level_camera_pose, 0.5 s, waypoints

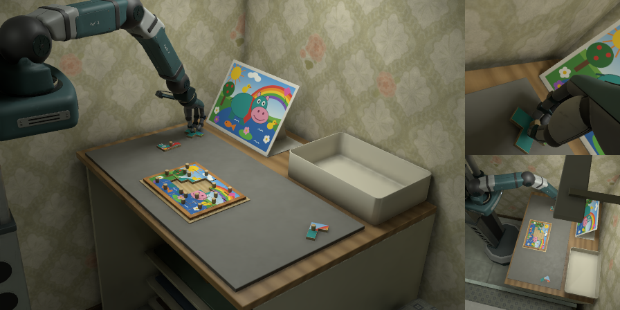R -122 811 1805, 0 100 0, 51 0 86, 11, tips 15 34 125, 21 59 126, 4 61 126. Camera 850, 1 45 89, 100 -2 0
R470703701500600500551500586011t500500500i500500500m500500500

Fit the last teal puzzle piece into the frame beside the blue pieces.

R470703701500600500551500586000t500507498i499494498m500495499
